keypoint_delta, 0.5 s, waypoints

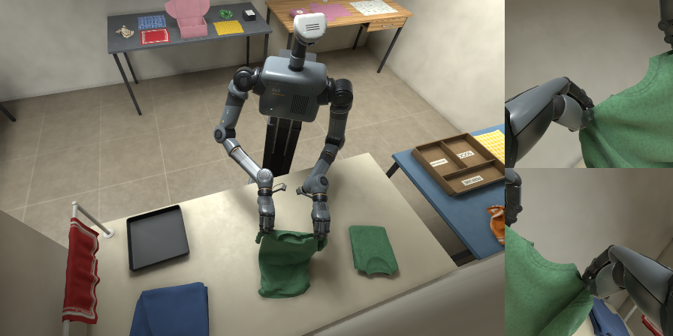R 107 1003 413, 0 75 -66, -1 -66 -75, 0, tips 16 46 121, 24 58 125, 6 56 124, -13 51 121. L 310 1013 397, -2 75 -66, 2 66 75, 0, tips 18 -49 119, 25 -60 125, 6 -58 124, -13 -53 121. Base. Camera 1252, 3 81 59, 100 -4 0

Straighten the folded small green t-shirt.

R503624625500518528499522524t506531482i498475489m500489495r500500500 L503617614499517526499521523t504475485i498524489m500511495r500499500 B500500500
